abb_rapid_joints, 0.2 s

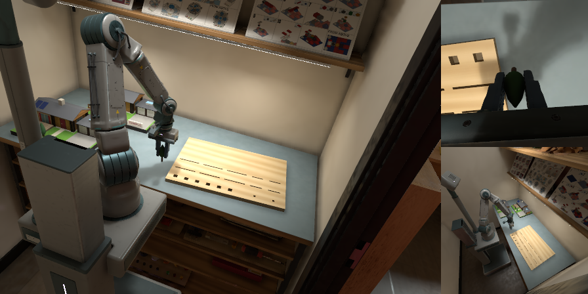R joints -51 22 -58 139 32 35 -36, 369 -10 104, -4 -2 -100, -5 100 -1, 24. Torso joints 547. Base. Camera -570 -437 854, 82 17 -55, 29 -94 15
MoveAbsJ [-51.0,22.1,-58.4,139.4,31.8,35.0,-36.1], vmax, fine, tool0;
g_MoveTo 23.8;
Set_torso [546.8];
Set_base [0.0,0.0,0.0];

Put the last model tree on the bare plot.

MoveAbsJ [-60.7,22.1,-58.4,139.5,32.6,35.4,-27.1], vmax, fine, tool0;
g_MoveTo 0.0;
